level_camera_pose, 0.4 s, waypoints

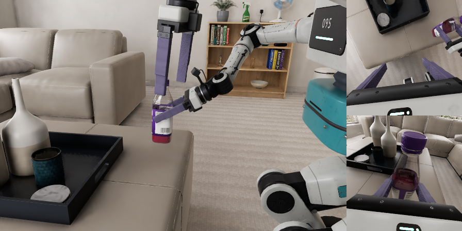R -50 325 911, -87 48 6, 7 0 100, 68. L -1 134 605, -11 99 5, 35 -1 94, 128. Camera 888, 0 34 94, 100 -1 0
R487581478413548506507500600068 L500533401489599505535499594128

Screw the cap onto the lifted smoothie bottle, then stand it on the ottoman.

R481586495413546518520500598063 L499534399489599504535500594128
